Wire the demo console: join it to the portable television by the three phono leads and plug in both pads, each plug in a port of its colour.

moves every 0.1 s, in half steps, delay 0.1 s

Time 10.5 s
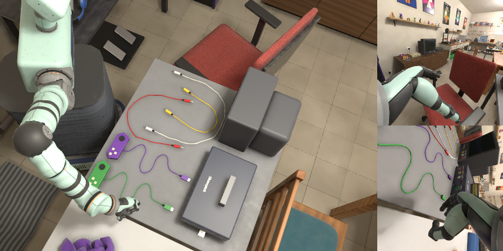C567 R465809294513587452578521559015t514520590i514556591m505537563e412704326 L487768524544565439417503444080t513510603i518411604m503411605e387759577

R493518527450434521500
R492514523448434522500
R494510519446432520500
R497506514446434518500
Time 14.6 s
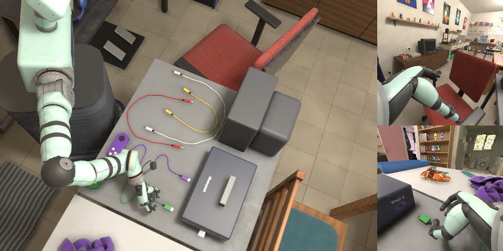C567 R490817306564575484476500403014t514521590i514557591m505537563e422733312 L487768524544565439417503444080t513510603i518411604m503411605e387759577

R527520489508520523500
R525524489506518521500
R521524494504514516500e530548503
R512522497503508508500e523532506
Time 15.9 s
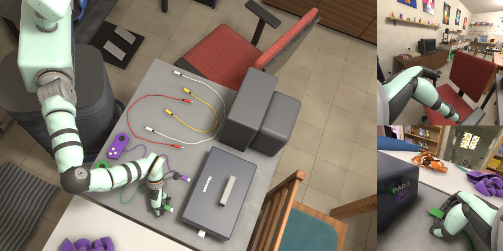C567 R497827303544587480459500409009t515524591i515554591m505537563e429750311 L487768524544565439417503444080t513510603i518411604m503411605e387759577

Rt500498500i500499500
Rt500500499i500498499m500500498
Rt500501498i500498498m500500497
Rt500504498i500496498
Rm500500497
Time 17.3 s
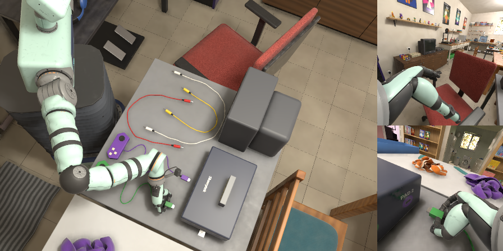C567 R499821306544587480459500409007t514525590i515552591m506537555e430748312 L487768524544565439417503444080t513510603i518411604m503411605e387759577

R543484564500502500500
R542490558
R537492546
R529496523500500500500
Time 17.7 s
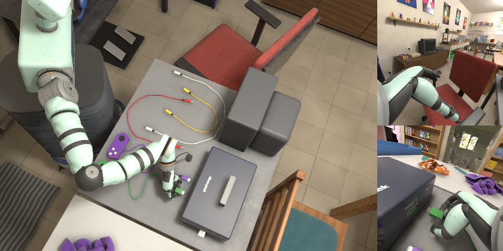C567 R509819318544588479457500410007t514525590i515552591m506537555e438756315 L487768524544565439417503444080t513510603i518411604m503411605e387759577

R521498504
R510498497
R502498498
hold
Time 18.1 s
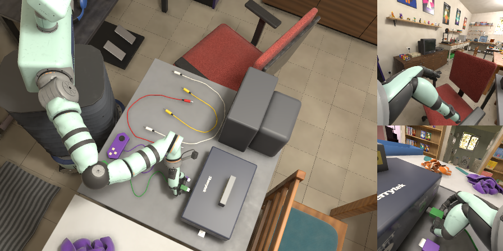C567 R513819320543588479457500410007t514525590i515552591m506537555e442760317 L487768524544565439417503444080t513510603i518411604m503411605e387759577

hold
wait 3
R504496498
R510496495
R510496495
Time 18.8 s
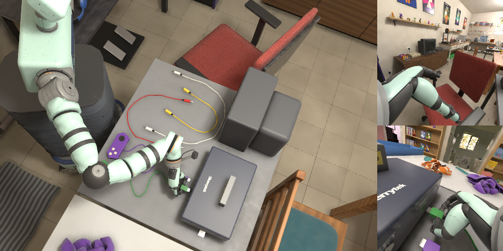C567 R513819320544588479457500410007t514525590i515552591m506537555e442760317 L487768524544565439417503444080t513510603i518411604m503411605e387759577

R506496497
R504496498
R502496498
R502496498
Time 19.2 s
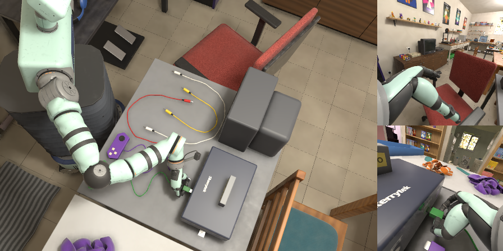C567 R515819319543588479457500410007t514525590i515552591m506537555e443760318 L487768524544565439417503444080t513510603i518411604m503411605e387759577

hold
Rt502503500i501496499m500500499
hold
hold
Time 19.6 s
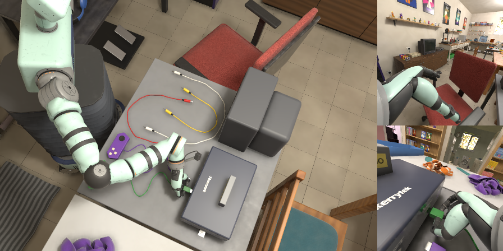C567 R516818319544588479457500410007t514525590i515552591m506537555e443761318 L487768524544565439417503444080t513510603i518411604m503411605e387759577

hold
hold
R500498500t501508497i501492496m500500501
R502498500t502514494i502487493
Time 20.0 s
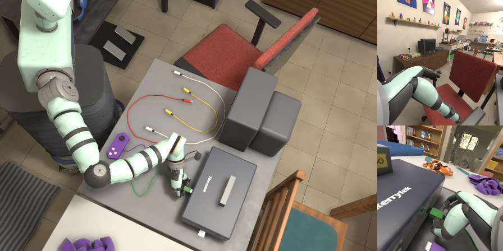C567 R516818319544588479457500410007t515525590i515552591m506537554e443761318 L487768524544565439417503444080t513510603i518411604m503411605e387759577

R504496500t502518491i503484490m500501500
R504496500m500501499
R506498497i504483490
R508498497m500500499
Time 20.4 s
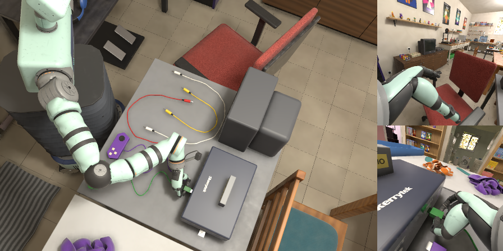C567 R516818319544588479457500410007t515526590i515552591m506538554e444761318 L487768524544565439417503444080t513510603i518411604m503411605e387759577

R510498497i504483489m500500499
R510498495
R510498495
R512498495
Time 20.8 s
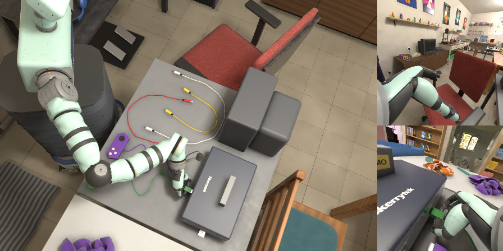C567 R517818318544588479457500410007t513526590i515552592m506538553e444761319 L487768524544565439417503444080t513510603i518411604m503411605e387759577

R512498495
R512498495
hold
hold
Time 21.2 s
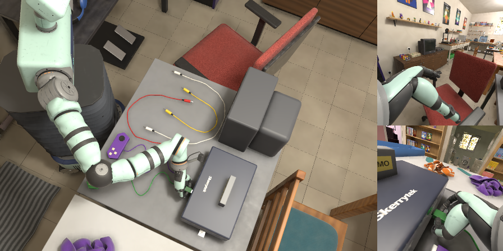C567 R518818318544588479457499410007t513526590i515552592m506538553e445762319 L487768524544565439417503444080t513510603i518411604m503411605e387759577

hold
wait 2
R506498497
R508498497
Rt506518491
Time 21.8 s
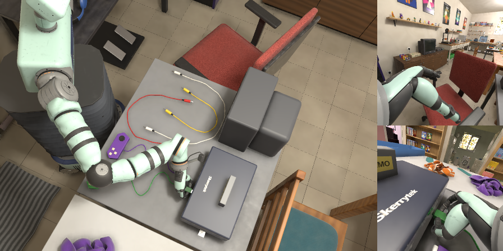C567 R519818317544588479457500410007t513526590i515552592m506538553e445762319 L487768524544565439417503444080t513510603i518411604m503411605e387759577

hold
hold
hold
hold
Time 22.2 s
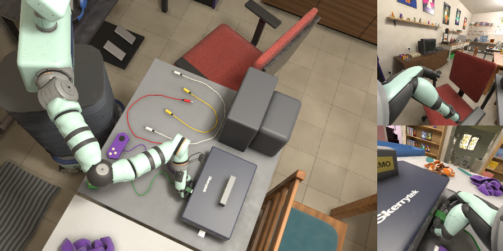C567 R519818317544588479457500410007t514526590i515552592m506538553e445762319 L487768524544565439417503444080t513510603i518411604m503411605e387759577

R506498497
R508498497
hold
hold
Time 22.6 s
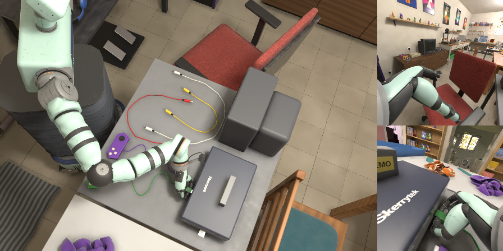C567 R519818317544588479457500410007t514526591i515552592m506538553e445762319 L487768524544565439417503444080t513510603i518411604m503411605e387759577

hold
hold
hold
hold
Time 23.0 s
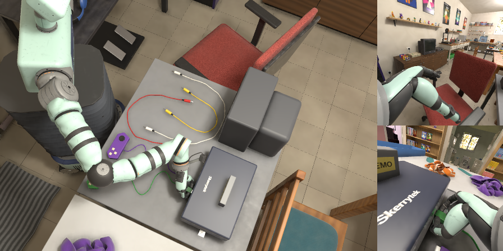C567 R520818317544587479457500410006t515526591i515552592m506538553e445762320 L487768524544565439417503444080t513510603i518411604m503411605e387759577

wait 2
R504498498
R506498497
hold
R506498497
